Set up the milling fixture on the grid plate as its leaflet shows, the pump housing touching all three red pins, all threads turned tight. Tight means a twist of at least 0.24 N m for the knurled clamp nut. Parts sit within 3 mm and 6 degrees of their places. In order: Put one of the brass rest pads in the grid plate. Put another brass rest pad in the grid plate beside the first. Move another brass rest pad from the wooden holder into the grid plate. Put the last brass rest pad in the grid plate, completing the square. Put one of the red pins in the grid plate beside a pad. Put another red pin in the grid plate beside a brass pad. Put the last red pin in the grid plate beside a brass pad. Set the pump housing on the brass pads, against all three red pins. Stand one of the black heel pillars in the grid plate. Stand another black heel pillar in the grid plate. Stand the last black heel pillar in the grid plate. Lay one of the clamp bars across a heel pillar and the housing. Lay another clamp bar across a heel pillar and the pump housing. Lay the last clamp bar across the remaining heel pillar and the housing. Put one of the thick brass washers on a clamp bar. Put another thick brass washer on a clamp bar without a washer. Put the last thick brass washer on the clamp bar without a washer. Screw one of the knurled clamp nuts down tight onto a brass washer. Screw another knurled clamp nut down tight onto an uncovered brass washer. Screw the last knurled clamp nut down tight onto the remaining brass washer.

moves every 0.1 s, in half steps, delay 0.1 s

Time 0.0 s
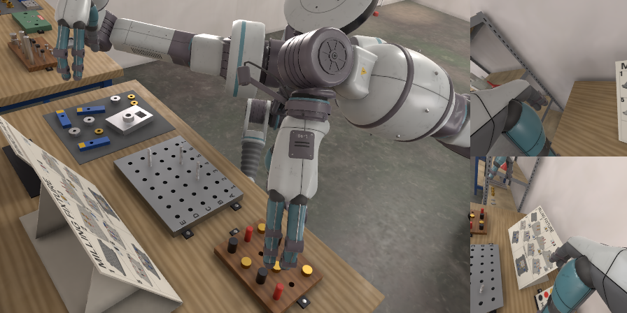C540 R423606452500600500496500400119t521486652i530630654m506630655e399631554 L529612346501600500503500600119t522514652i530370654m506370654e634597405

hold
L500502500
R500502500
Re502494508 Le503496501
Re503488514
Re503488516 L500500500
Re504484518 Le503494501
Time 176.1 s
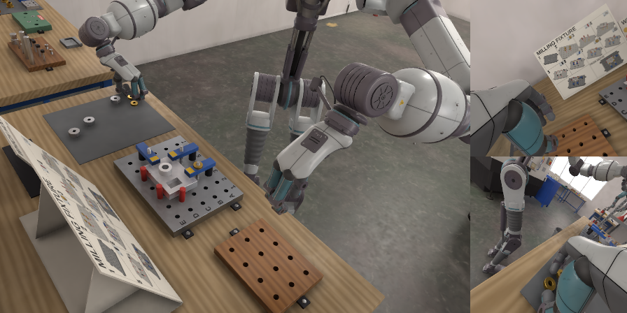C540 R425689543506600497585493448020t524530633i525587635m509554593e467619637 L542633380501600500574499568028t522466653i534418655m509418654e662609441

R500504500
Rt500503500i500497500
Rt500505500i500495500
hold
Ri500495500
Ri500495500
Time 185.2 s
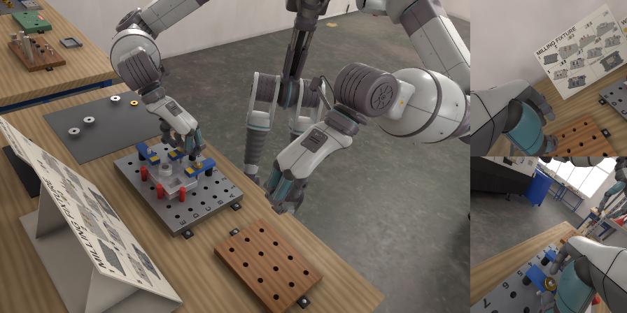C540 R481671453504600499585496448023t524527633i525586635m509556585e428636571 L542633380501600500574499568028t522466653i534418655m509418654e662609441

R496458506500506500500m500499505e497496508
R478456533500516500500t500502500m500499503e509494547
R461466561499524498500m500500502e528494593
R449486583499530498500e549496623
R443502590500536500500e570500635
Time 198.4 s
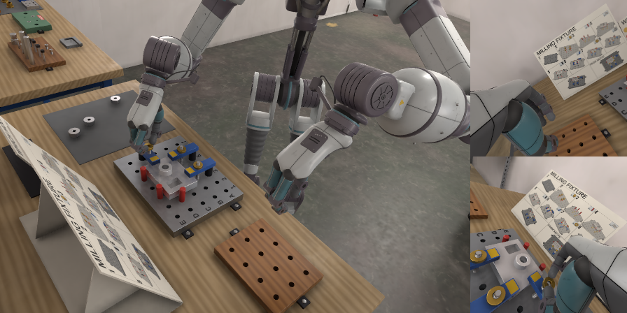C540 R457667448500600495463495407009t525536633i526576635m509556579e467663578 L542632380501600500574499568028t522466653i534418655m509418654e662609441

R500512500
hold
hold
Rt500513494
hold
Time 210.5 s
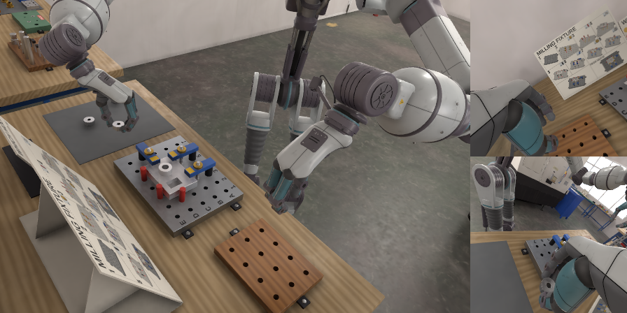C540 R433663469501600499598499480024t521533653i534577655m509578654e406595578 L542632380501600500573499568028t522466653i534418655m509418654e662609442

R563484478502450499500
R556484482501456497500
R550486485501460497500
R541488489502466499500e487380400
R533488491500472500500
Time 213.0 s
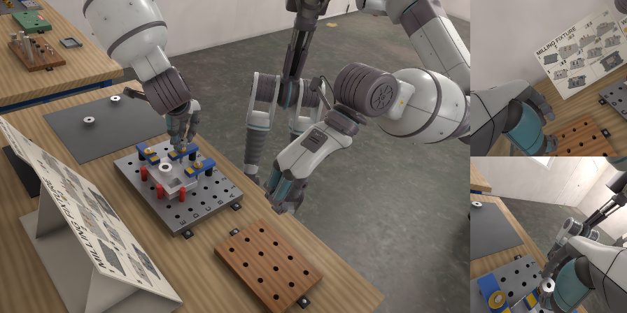C540 R480660454500600502537499593024t521533653i534577655m509578655e417531483 L542633380501600500574499568028t522466653i534418655m509418654e662610441

R500508500
R499506498
hold
R500500500
hold
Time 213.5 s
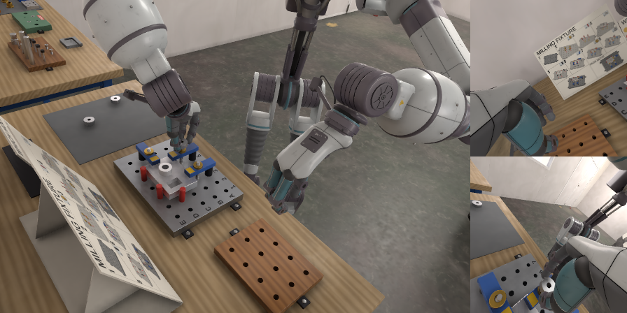C540 R480661454500600502537498593024t521533653i534577655m509578655e417532482 L542632380501600500574499568028t522466653i534418655m509418654e662610441

hold
R500500500499546498500
R500500500499592498500e440524596
R498500501499610498500t503515496i497489496
R500502500499604498500t502512498i498492498m500496499
R505502502501568493500t501504499i499497499m500498499
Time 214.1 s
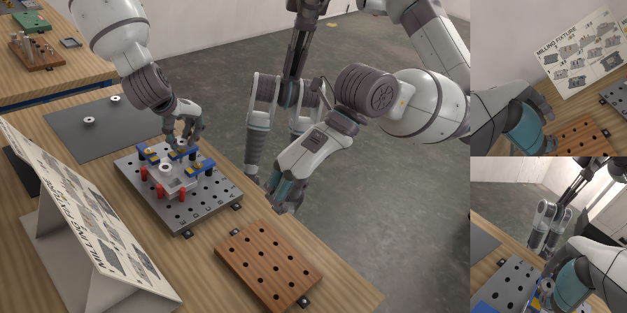C540 R480661454501600501579499562024t521534653i534577655m509578655e408536498 L542632380501600500574499568028t522466653i534418655m509418654e662609441

R512502506503526488500t501500500i501500500m500500499
R516502519t501500500i501502500m500501500
R519504535m500502501e494506519
R526502541t502505499i500503500m500503500
R535500536t502508499i500504500m500504500
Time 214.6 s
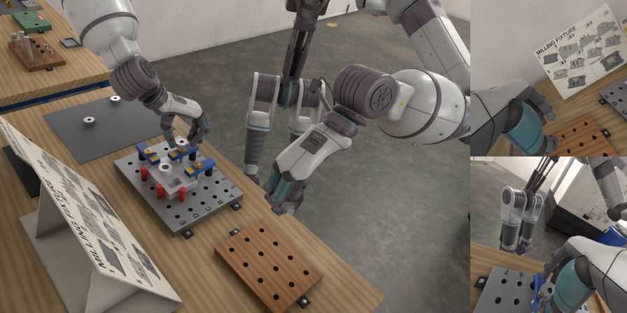C540 R483662457506600502593494535036t519522654i535578655m509579654e402542512 L542633380501600500574499568028t522466653i534418655m509418654e662610441

R544500517t500509498i500508500m500508500
R544500494t496507498i499511500m500510500
R535498472i499508500
R522500458t491500499
R501500455t488495500
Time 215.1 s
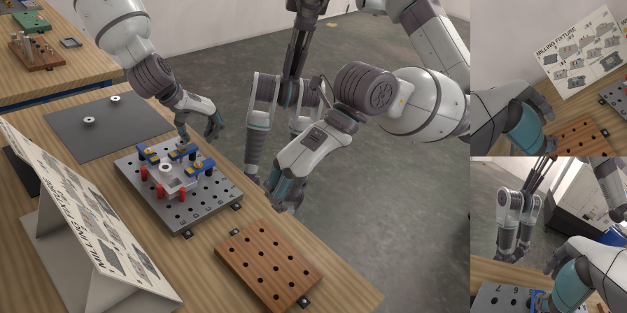C540 R492662460506600503594493534039t529530652i534589655m509589654e404540507 L542632381501600500574499568028t522466653i534418655m509418654e662610441

R481504460t488489501
R466506472t493485502
R459506489t498485502
R462502509t501490501
R469498524t504496501
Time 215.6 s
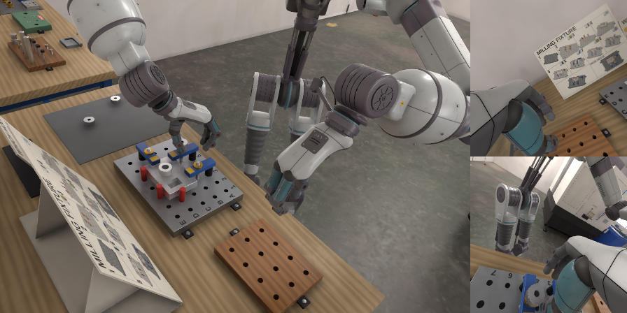C540 R487662452507600502593493535047t515522652i534590655m509591654e405540504 L542633380501600500573499568028t522466653i534418655m509418654e662610441

R485500534t505503501e487504537
R500500538t504506500
R516500532t503507500
R530500525t503510499
R540500509t502513499
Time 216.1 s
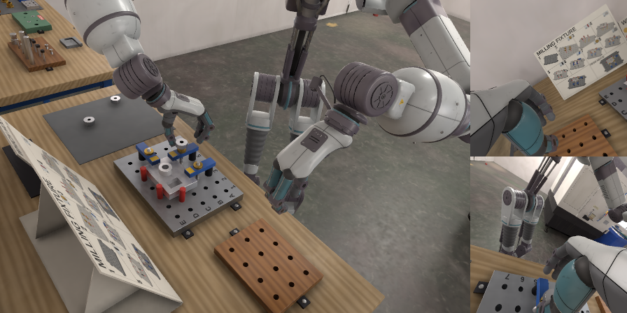C540 R484662459507600502593493535053t520516654i534590655m509591654e401542513 L542632380501600500574499568028t522466653i534418655m509418654e662609442

R543500492t498515499
R537498475t494513499
R523498460t490509499
R502502454t488501499
R484504457t489494500
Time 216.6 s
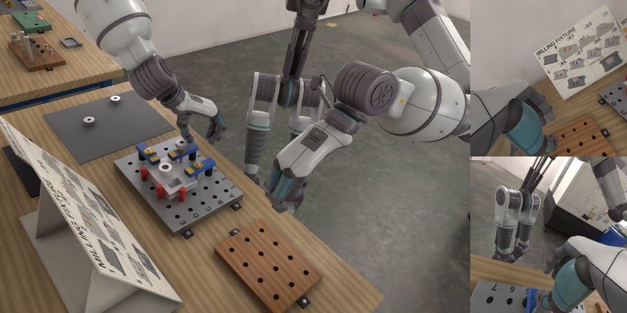C540 R493662458506600502594493535033t528536652i534590655m509591654e405540505 L542632381501600500573499568028t522466653i534418655m509418654e662609442

R468504471t492490501
R461504488t496487502
R462502509t500489502
R470500526t503491501e485506538
R485500534t506495501
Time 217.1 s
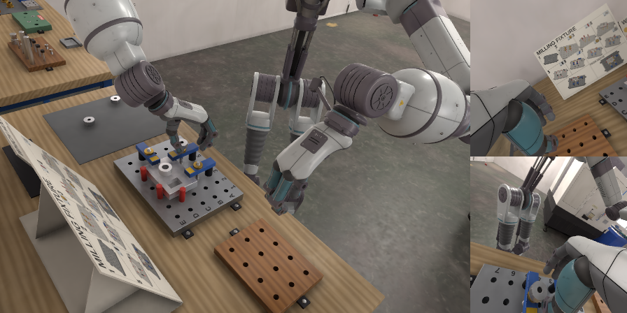C540 R485662452507600502593493536044t513526653i534590655m509591654e404542506 L542633380501600500574499568028t522466653i534418655m509418654e662609441

R500500538t507499500
R517500534t507503500
R531500527t506507500
R539500512t504511500
R541498493t500514499
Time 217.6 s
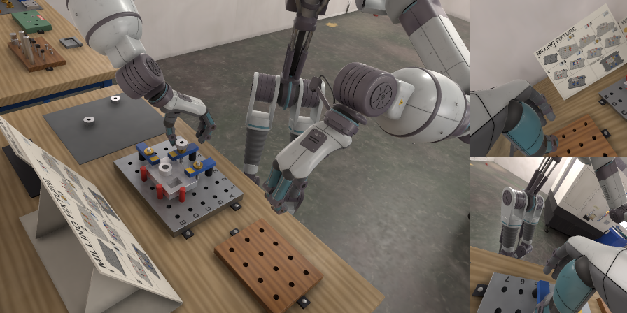C540 R486663461507600502593493535056t524514654i534590655m509591654e401543513 L542632380501600500574499568028t522466653i534418655m509418654e662609441

R536498474t496514499
R524498462t493509499
R504498454
R485502456t487496500
R468504471t490491501
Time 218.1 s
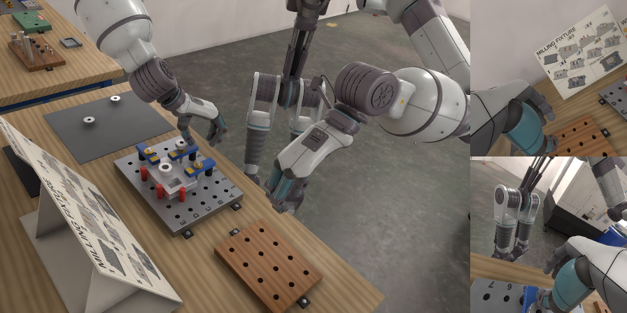C540 R493662456506600502594493535033t526537652i534590655m509591654e405540503 L543632381501600500573499568028t522466653i534418655m509418654e662609441

R461504488t494486502
R461504508t498486502
R467502523t502488502e486506536
R483500535t506492501
R501500539t508497501
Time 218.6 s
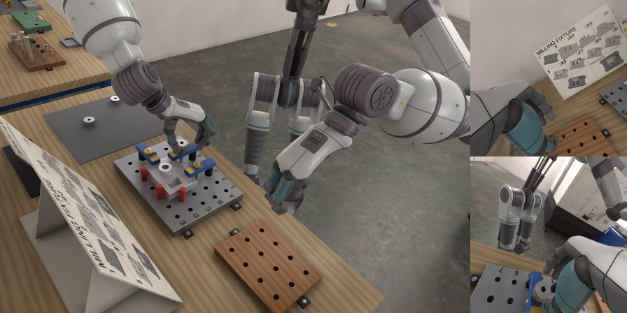C540 R484663454507600502593493536047t513523653i534590655m509591654e403542508 L542633380501600500574499568028t522466653i534418655m509418654e662610441

R517498534t507502500
R530498525t506506500
R538500510t504510499
R541500493t500513499
R537500475t495514499
